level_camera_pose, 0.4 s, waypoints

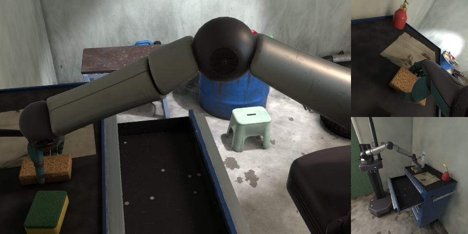R -313 606 637, -13 99 -4, -27 0 96, 57, tips 15 9 125, 21 81 125, 4 80 125, -13 78 121, -27 86 109. Camera 1593, 0 59 81, 100 0 0
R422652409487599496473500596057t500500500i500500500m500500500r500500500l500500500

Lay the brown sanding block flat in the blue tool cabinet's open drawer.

R431640419487599496473500596042t500523497i500487498m500493498r500497500l500498500
